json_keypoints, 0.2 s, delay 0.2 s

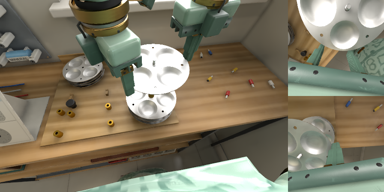R 416 -170 237, 1 -1 -100, 16 -99 1, 0. L 363 8 235, 2 -2 -100, -92 -40 -1, 60. Base. Camera 179 -12 438, 54 -9 -84, -17 -99 0
{"right": {"points": [414.5, -168.5, 357.3, 414.4, -159.8, 237.2, 417.6, -179.6, 237.4]}, "left": {"points": [360.7, 11.0, 354.7, 326.2, -7.8, 234.5, 399.4, 24.5, 235.0]}, "base": [0.0, 0.0, 0.000]}

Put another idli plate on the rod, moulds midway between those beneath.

{"right": {"points": [401.8, -166.6, 299.0, 401.9, -156.0, 179.1, 402.6, -176.1, 179.0]}, "left": {"points": [373.4, 13.2, 297.1, 337.4, -3.3, 177.0, 414.0, 18.7, 177.5]}}
